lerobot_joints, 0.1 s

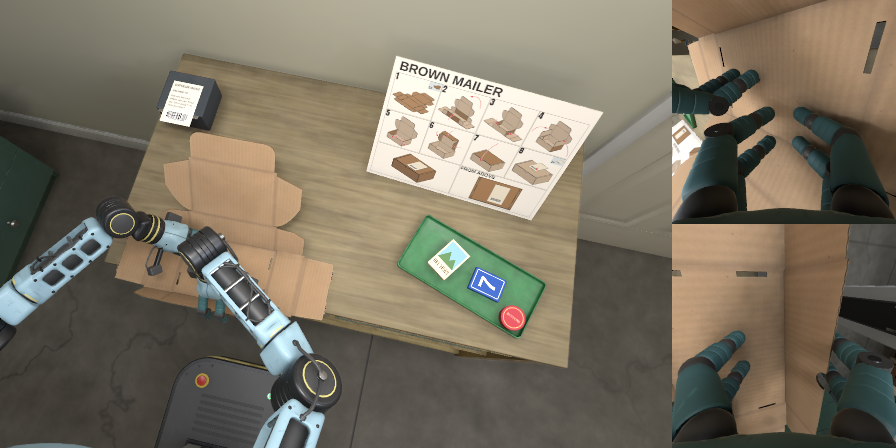R joints 44 13 -64 80 57 -101 -124, 397 -38 860, -27 0 -96, -96 -1 27, 81, tips 19 -48 131, 19 49 131, -19 48 131, -19 -48 131. L joints 32 20 -44 74 69 -69 -65, 493 31 846, 0 -60 -80, 0 80 -60, 18, tips 19 17 131, 19 -17 131, -19 -17 131, -19 17 131. Torso joints 784. Base. Camera 342 -309 1840, 27 6 -96, 21 -98 0
{"right_j1.pos": 43.7, "right_j2.pos": 13.4, "right_j3.pos": -63.9, "right_j4.pos": 79.9, "right_j5.pos": 57.0, "right_j6.pos": -100.7, "right_j7.pos": -124.1, "right_grip.pos": 72, "right_thumb_x.pos": 18.9, "right_thumb_y.pos": -48.2, "right_thumb_z.pos": 131.2, "right_index_x.pos": 18.6, "right_index_y.pos": 48.7, "right_index_z.pos": 131.0, "right_middle_x.pos": -18.6, "right_middle_y.pos": 47.8, "right_middle_z.pos": 131.1, "right_ring_x.pos": -18.6, "right_ring_y.pos": -48.0, "right_ring_z.pos": 130.9, "left_j1.pos": 32.4, "left_j2.pos": 20.1, "left_j3.pos": -44.3, "left_j4.pos": 73.5, "left_j5.pos": 68.9, "left_j6.pos": -68.6, "left_j7.pos": -65.0, "left_grip.pos": 16, "left_thumb_x.pos": 18.6, "left_thumb_y.pos": 17.2, "left_thumb_z.pos": 131.3, "left_index_x.pos": 18.6, "left_index_y.pos": -17.3, "left_index_z.pos": 131.2, "left_middle_x.pos": -18.6, "left_middle_y.pos": -17.0, "left_middle_z.pos": 131.4, "left_ring_x.pos": -18.6, "left_ring_y.pos": 17.4, "left_ring_z.pos": 131.2, "t1.pos": 783.8, "forward.pos": 0.0, "left.pos": 0.0, "turn_left.pos": 0.0}

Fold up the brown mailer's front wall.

{"right_j1.pos": 45.5, "right_j2.pos": 10.7, "right_j3.pos": -64.0, "right_j4.pos": 72.5, "right_j5.pos": 57.4, "right_j6.pos": -99.7, "right_j7.pos": -128.0, "right_grip.pos": 71, "right_thumb_x.pos": 18.9, "right_thumb_y.pos": -48.0, "right_thumb_z.pos": 131.1, "right_index_x.pos": 18.6, "right_index_y.pos": 47.7, "right_index_z.pos": 131.1, "right_middle_x.pos": -18.6, "right_middle_y.pos": 48.2, "right_middle_z.pos": 130.9, "right_ring_x.pos": -18.6, "right_ring_y.pos": -47.6, "right_ring_z.pos": 131.2, "left_j1.pos": 32.0, "left_j2.pos": 19.7, "left_j3.pos": -44.4, "left_j4.pos": 72.1, "left_j5.pos": 68.8, "left_j6.pos": -67.7, "left_j7.pos": -66.1, "left_grip.pos": 33, "left_thumb_x.pos": 18.6, "left_thumb_y.pos": 35.7, "left_thumb_z.pos": 134.4, "left_index_x.pos": 18.6, "left_index_y.pos": -17.5, "left_index_z.pos": 130.9, "left_middle_x.pos": -18.6, "left_middle_y.pos": -17.7, "left_middle_z.pos": 130.9, "left_ring_x.pos": -18.6, "left_ring_y.pos": 30.4, "left_ring_z.pos": 133.9, "t1.pos": 782.9, "forward.pos": 0.1, "left.pos": -0.1, "turn_left.pos": 0.0}
